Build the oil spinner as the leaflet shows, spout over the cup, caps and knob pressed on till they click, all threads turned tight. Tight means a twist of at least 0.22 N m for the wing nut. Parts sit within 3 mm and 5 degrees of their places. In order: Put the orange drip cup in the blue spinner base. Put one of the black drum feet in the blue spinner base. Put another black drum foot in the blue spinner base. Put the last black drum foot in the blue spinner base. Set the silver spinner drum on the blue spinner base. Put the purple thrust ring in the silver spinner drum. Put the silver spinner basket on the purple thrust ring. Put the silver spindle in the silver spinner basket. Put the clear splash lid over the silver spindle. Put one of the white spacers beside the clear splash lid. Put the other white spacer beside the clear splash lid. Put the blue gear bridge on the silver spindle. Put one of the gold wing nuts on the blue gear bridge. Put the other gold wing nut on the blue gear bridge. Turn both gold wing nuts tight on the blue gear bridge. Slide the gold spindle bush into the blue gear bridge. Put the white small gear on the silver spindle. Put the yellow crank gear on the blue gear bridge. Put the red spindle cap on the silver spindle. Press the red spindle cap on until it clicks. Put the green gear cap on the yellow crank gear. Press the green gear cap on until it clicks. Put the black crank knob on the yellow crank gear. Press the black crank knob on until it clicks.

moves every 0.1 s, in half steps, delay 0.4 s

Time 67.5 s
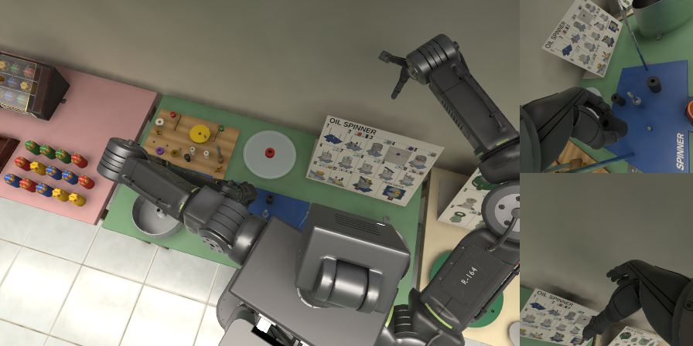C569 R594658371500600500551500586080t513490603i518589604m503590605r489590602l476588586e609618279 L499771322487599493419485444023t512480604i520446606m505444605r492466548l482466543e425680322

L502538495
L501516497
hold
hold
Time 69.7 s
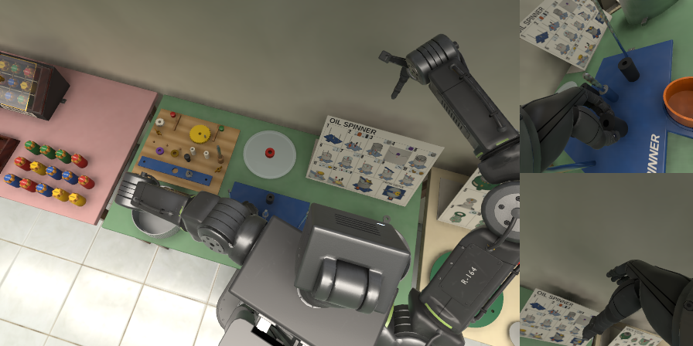C569 R594658371500600500551500586080t513490603i518589604m503590605r489590602l476588586e609618279 L501799315493599493418490444023t513481604i521446606m505444605r492465547l482465543e428703311

L501492497t500501500i500498500m500498500
L501476497t500501500i500498499m500498500
L501456497t500502500i500497500m500497500
L499428498t500507500i499489499m500492500r500500502l500501503
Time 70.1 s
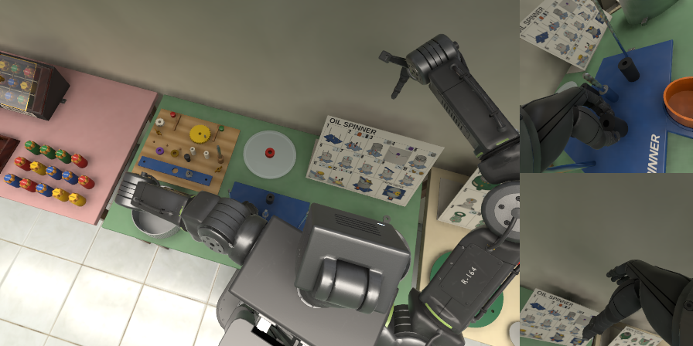C569 R594658372500600500551500586080t513490603i518589604m503590605r489590602l476588586e609618279 L501799315493599493418490444026t513482605i521445607m506443605r492465547l482465543e428703311

L501410497t500505500i499491500m500494500r500501503
L501410497t500502500i499494499r500501506l500502505
L501426497m500499500r500501505l500501503
L500452496
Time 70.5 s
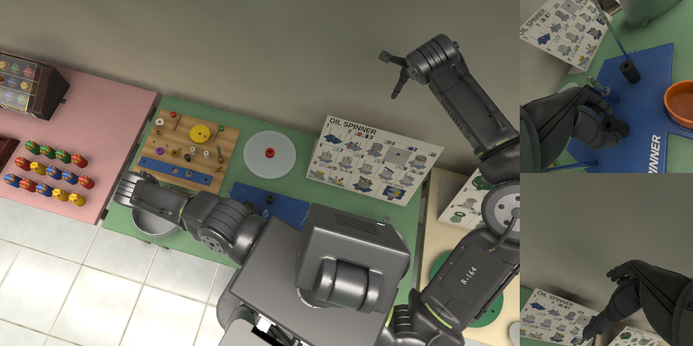C569 R594658372500600500551500586080t513490603i518589604m503590605r489590602l476588586e609618279 L501795315493599493418490444031t513484605i521442606m506440605r492465547l482465543e427699312

Lr500500502l501500501
L501490497r500500502l501500503
Ll501500501
Ll500500502
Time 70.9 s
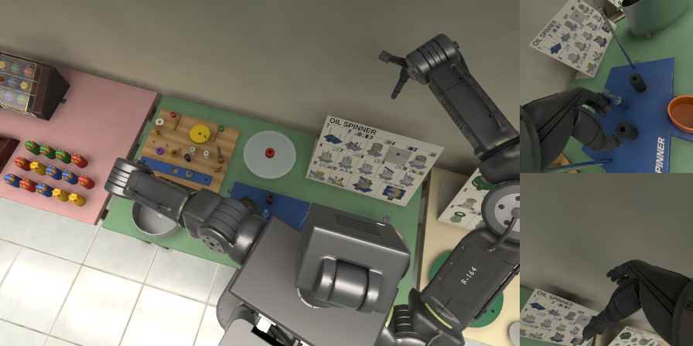C569 R594658372500600500551500586080t513490603i518589604m503590605r489590602l476588586e609618279 L501782316492599493418490444040t513488605i520434605m506435605r492466553l482467547e425690317

hold
Li500499501m500499500
Lt500505501i499493502m500496501r500501504l500500501
Lt500514501i499485501m499488501r499499522l501502511
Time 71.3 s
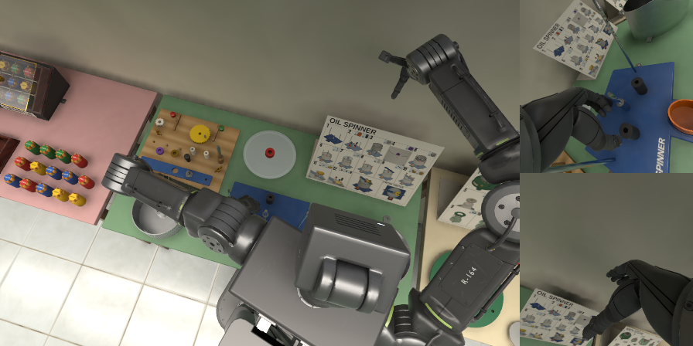C569 R594658372500600500551500586080t513490603i518589604m503590605r489590602l476588586e609618279 L501780316493599493418490444040t513487605i520434605m506435605r492466555l482467550e425689317

Lt500520499i498483499m498481500r498477542l499492532
Lt500518498i498484497m498480499r497454542l495465539
Lr499446524l493448525
Lr500466506l495456506
Lr500483499l499475495
Lr500493499l500489496
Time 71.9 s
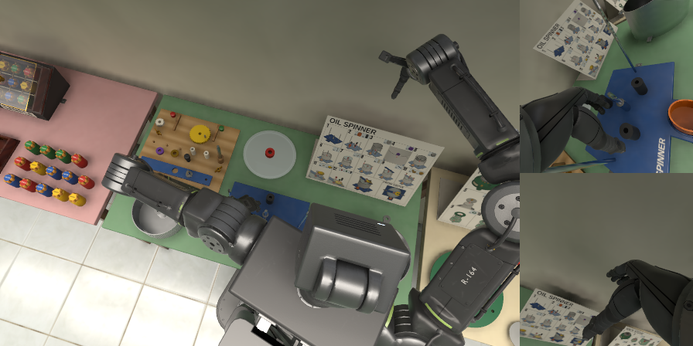C569 R594658372500600500551500586080t513490603i518589604m503590605r489590602l476588586e609618279 L501780316493599493418490444065t513499606i519421607m505424607r491465578l483469563e425689317

hold
hold
hold
hold
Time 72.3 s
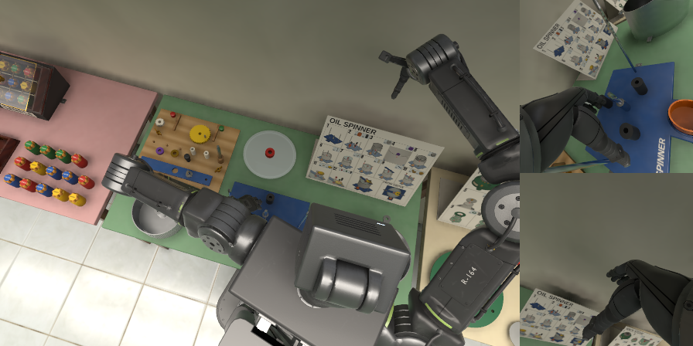C569 R594658372500600500551500586080t513490603i518589604m503590605r489590602l476588586e609618279 L501780316493599493418490444081t513510603i518411604m504411605r490414603l476418588e425689317

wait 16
R507516485500496500500t500502501i500498501m500497500r500497500l500498501 Lt500493501i500507501m500503500r500503500l500502501
R519534472500490500500t500508501i500492501m500492500r500492500l500494503 L504498498t500488501i500512501m500508500r500509500l500507503
R530562451500484500500t500511501i500488501m500488500r500488500l500492504 L521494500500506500500t500485501i500515501m500512500r500512500l500510505
R542584436500478500500t500512500i500488500m500488500r500488500 L543488504502514499500t500487500i500513500m500512500r500512500l500512503
R550600425500474500500t500512500i500489500m500488500r500488500l501494503e586514441 L578482510501524497500t500488500i500512500m500512500r500512500l500512501
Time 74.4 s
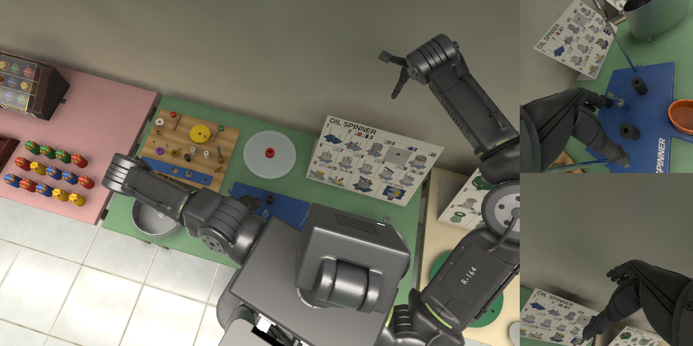C569 R594658371500600500551500586080t513490603i518589604m503590605r489590602l476588586e609618279 L501780316493599493418490444081t513510603i518411604m504411605r490410602l477414587e425689317

R552608419501472502500t500512500i500489500m500488500r500488500l501491502e585520439 L605476513501534497500t500487500i500512500m500512500r500512500l500512500
R551612418498472501500t500514500i500488500m500488500r500488500l500487502 L624472519501540497500t500493500i500510500m500512500r500512500l500504500
R551612418498472501500t500512500i500489500m500488500r500489500l500486501 L632470521501544497500t500495500i500505500m500511500r500511500l500505500
R551612418498472501500t501511498i500495499m500497499r500495500l500493500 L637468521500546496500t500497500i500503500m500505500r500505500
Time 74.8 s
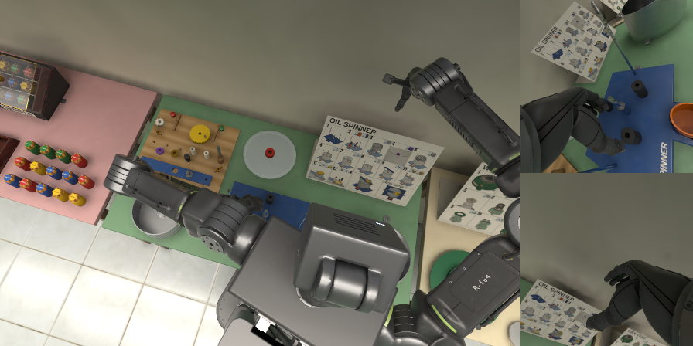C569 R599668365501600500543500590061t513502604i518576605m503577605r490577602l476580590e617618274 L504779316493600493416490447056t513494605i518428605m504423605r490423602l477427592e425691317

R550612416498472501500t500499500i500498500m500499500l500500499e587568439 L640468519500546496500t500497500m500504500r500504500
R548612412498470501500t500501500i500498500m500498500r500498500l500498500e591588434 L640468519500546496500t500500499m500501500
R546608409500470500500t501514497i500490498m500494499l500497500e589598429 L640468519501546497500t500494499i500504499m500503499
R544606405500470500500t499500500i500498500m500498500l500497500e581604419 L640466519501546497500t500498500i500501500m500501500
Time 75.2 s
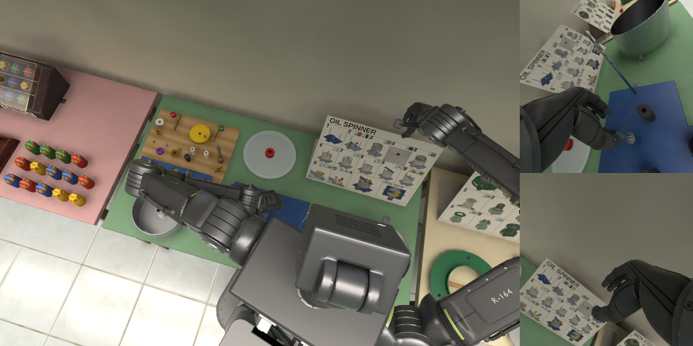C569 R608688351501600500527500596030t513518604i518561605m503562605r490562602l477564592e634624262 L526774320493600495405492469033t513484605i518439605m504438605r490438602l477437592e436706321

R540604403500472500500t500510498i500495499m500497499e570602411 L639466520501546497500t500494499i500503499m500502499
R537604400498472501500t499493502i500504501m500501501e559604404 L638466518500546496500t501488497i500506499m500504499
R533600398498472501500e545600400 L636464515500546496500t500501500i500499500m499500500
R530598392498472501500i500504501e533600393 L634460504500548496500m500499501
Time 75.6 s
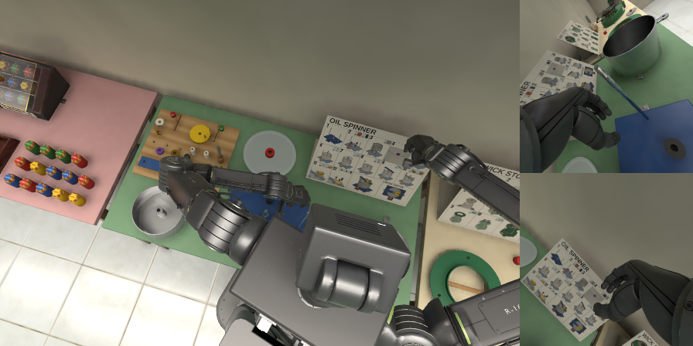C569 R615705337500600500511500599018t513526603i518555604m503559604r490560602l477562592e648638251 L549770323494600497400493494026t513480604i518442605m504440605r490440602l477438592e454716330

R527596392500472500500t500497500e520588391 L630454488500548496500t499508502i500495501
R525594388500470500500e511578382 L622446469500548496500
R522590386500470500500e498568385 L613438452500548496500
R521588384500472500500e489558388 L600436434500548496500
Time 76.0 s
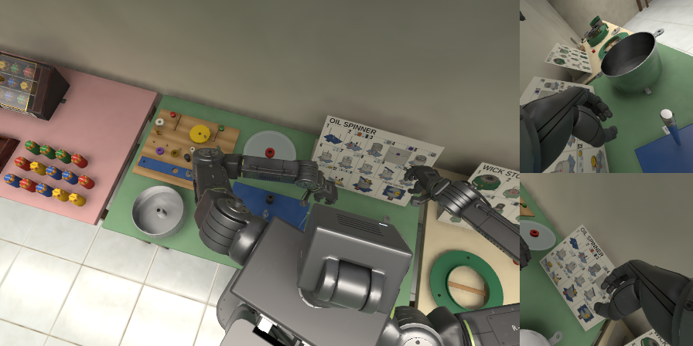C569 R620720323500600500497500600025t512521605i518558605m503559605r490560602l477562592e655651239 L568765326494600498401495516019t513475603i518444605m503442605r490440602l477438592e471719336

R519588385500472500500e479550391 L590440423500548496500
R519588385500472500500e472542399 L575462425500548496500
R519588385500472500500 L560492435500548496500
R519588385499472498500 L542536452500548496500
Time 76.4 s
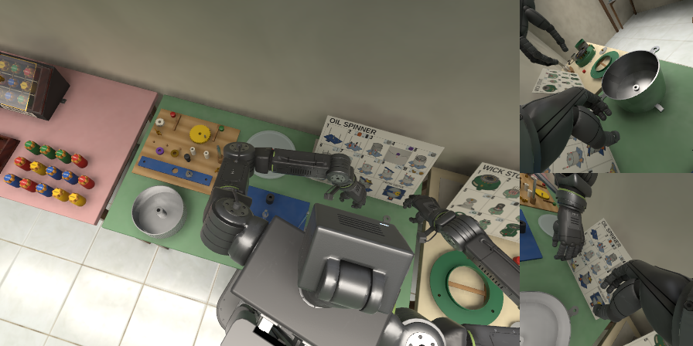C569 R625735306500600500481500598028t512519604i518560606m503560605r490560602l477562592e657664221 L588757321496600499409497541028t513481604i518441605m504441605r490440602l477438592e493717341

R519588385499470498500 L527574467500548496500
R519588385499470498500 L513604482500546496500
R518588387500472500500 L505616493500542496500
R519582401500474500500 L498606496501534497500
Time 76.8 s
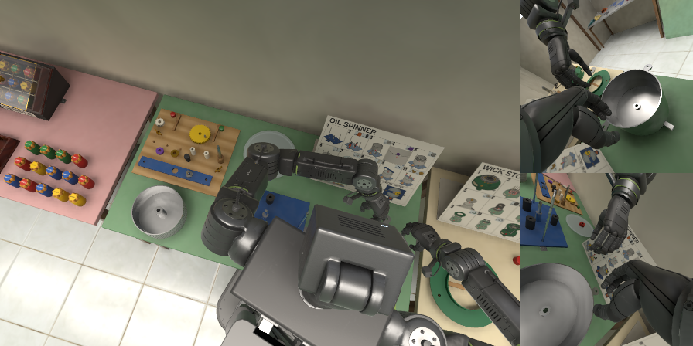C569 R628751285500600501464499593028t512519604i518560606m503560605r490560602l477562592e652672200 L601753309498600499425499567028t513481604i518440605m504441605r490440602l477438592e513715338

R515576419499476498500 L496584497501524497500
R510570447499482498500 L496550500
R503562473499486498500
R499542489 L496508502
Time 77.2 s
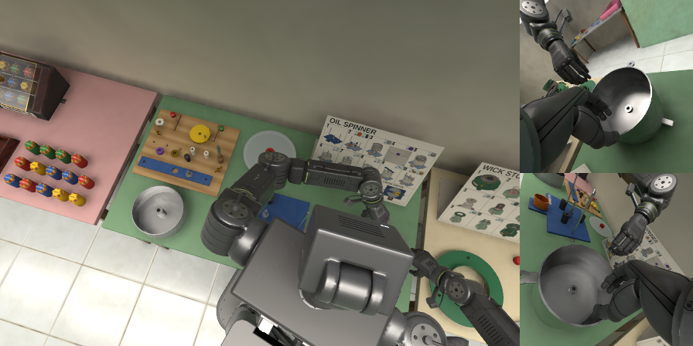C569 R631765268499600500450499587028t512519604i518560606m503560605r490560602l477562592e649673193 L603770307499600499443500582028t513481604i518440605m504441605r490440602l477438592e519718332

hold
L497500499
hold
R497500499
